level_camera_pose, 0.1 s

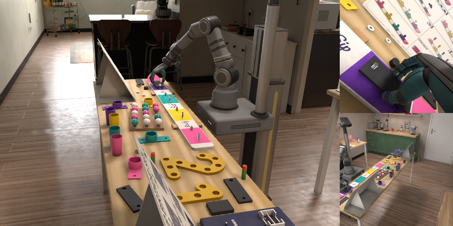R -58 554 1902, -2 100 0, -97 -2 -23, 37, tips 12 14 105, 18 64 105, 3 64 105. Base. Camera 589, 1 36 93, 100 -2 0
R486638725498600500403498477037t500500500i500500500m500500500 B500500500

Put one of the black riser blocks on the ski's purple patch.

R486641725498600500403498476022t501516497i500490499m500495499
